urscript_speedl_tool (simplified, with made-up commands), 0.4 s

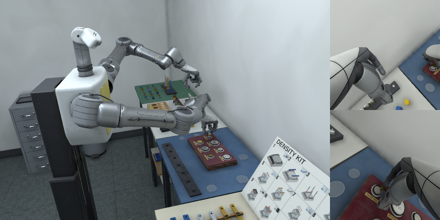R 209 791 1416, 1 100 0, 95 -1 32, 4, tips 17 37 123, 19 66 124, 7 48 70, -11 46 62. L 133 559 1591, 0 100 0, -100 0 -5, 14, tips 16 -29 123, 18 -72 124, 7 -47 80, -11 -44 71. Base. Camera 851, -3 40 91, 100 6 0

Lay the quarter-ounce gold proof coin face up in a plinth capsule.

right: speedl(in_tool([0.013, 0.007, 0.033, 0.00, 0.00, 0.00]), a=5)
right: rq_move(255)
right: set_thumb([0.000, 0.000, 0.000])
right: set_index([0.000, 0.000, 0.000])
right: set_middle([0.000, 0.000, 0.000])
right: set_ring([0.000, 0.000, 0.000])
left: speedl(in_tool([-0.001, 0.000, 0.000, 0.00, 0.00, 0.00]), a=5)
left: rq_move(219)
left: set_thumb([0.000, 0.000, 0.000])
left: set_index([0.000, 0.000, 0.000])
left: set_middle([0.000, 0.000, 0.000])
left: set_ring([0.000, 0.000, 0.000])
set_base([0.000, 0.000, 0.000])
